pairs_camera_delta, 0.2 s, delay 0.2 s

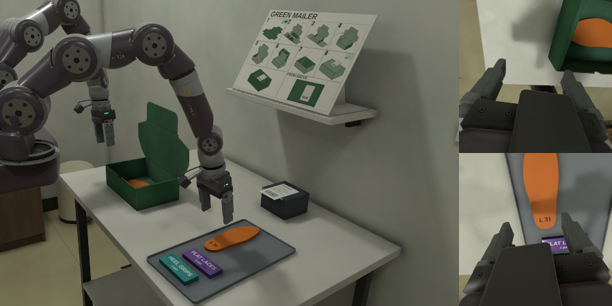R -35 165 1122, 6 89 45, 69 28 -67, 81. L -467 -45 1512, 6 98 21, 61 13 -78, 94. Base. Camera 632, 5 -94 -33

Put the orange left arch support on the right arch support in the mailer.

R: position x=+12 y=+6 z=-10 rotation rx=-0.4 ry=+3.5 rz=+0.9 | L: position x=+0 y=+0 z=+0 | base forward=+0 left=+0 turn_left=+0.0
